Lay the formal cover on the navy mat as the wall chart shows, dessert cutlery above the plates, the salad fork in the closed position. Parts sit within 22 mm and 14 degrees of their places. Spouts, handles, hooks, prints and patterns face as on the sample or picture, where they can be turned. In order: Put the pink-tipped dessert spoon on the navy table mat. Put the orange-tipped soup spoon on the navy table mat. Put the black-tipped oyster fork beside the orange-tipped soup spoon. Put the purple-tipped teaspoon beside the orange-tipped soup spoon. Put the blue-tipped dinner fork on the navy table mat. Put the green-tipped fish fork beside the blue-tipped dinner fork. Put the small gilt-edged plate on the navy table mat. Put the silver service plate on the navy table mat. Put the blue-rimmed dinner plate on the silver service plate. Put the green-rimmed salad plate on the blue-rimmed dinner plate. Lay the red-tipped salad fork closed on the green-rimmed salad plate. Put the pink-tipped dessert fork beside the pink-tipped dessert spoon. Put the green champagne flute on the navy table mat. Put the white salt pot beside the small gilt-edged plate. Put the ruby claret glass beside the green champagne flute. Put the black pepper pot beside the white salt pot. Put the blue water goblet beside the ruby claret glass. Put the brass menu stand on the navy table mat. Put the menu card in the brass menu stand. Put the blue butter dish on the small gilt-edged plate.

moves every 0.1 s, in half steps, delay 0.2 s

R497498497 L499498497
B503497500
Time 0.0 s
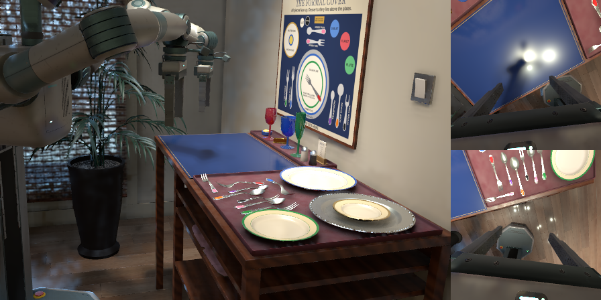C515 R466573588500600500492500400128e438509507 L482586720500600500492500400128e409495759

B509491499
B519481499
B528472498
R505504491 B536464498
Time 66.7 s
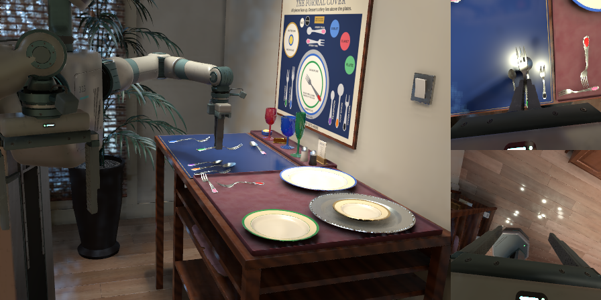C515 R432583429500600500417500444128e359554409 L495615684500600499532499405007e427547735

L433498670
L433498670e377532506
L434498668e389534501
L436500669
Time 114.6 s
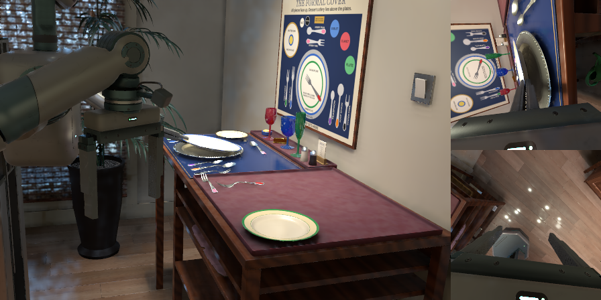C515 R459583446500600500436500423128e394553407 L465621730591535523466594491003e332556730

L498496499501500498540
L498498499501500498540
L497498498501500498522
hold
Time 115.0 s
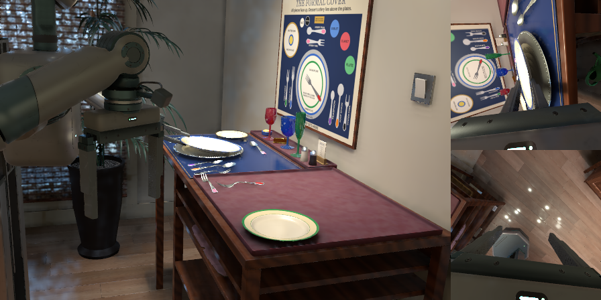C515 R459583446500600500436500424128e394553407 L465621730591535523466594492043e332556730

hold
hold
hold
hold
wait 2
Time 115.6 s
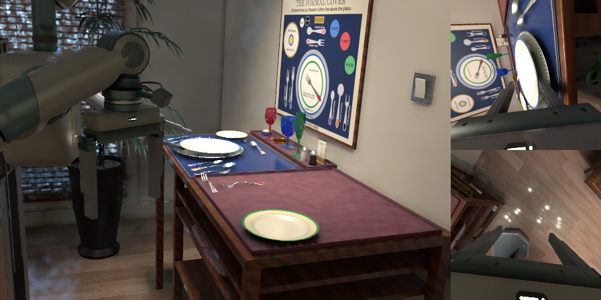C515 R459583446500600500436500423128e394553407 L465621730591534523467594492064e332556730

hold
L496496500
L485494498
L469492492
L443486485
L425480481
L431470478
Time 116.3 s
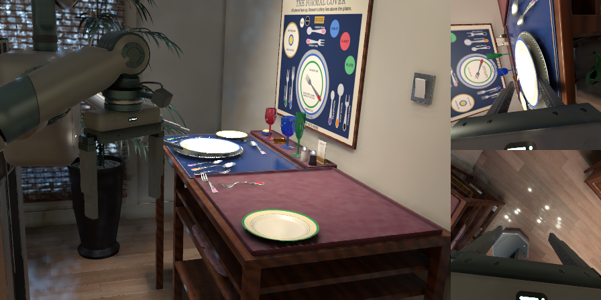C515 R459583446500600500436500423128e394553407 L463621729591534523467594492064e330556729

L458458473498502499500
L508450453500504500500
L556448431500506500500
L595454406500512500500
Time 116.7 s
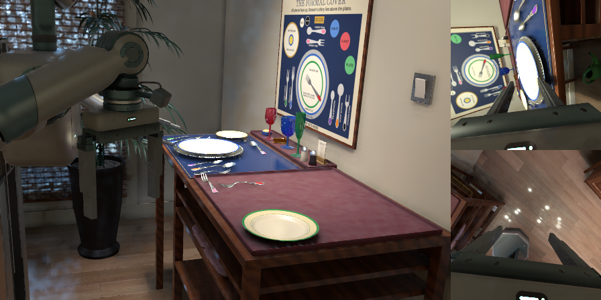C515 R459583446500600500436500424128e394553407 L454615724591534523467594492064e319552724

L617466390499516502500
L628478380499522502500
L634486374500528500500
L636492371500532500500
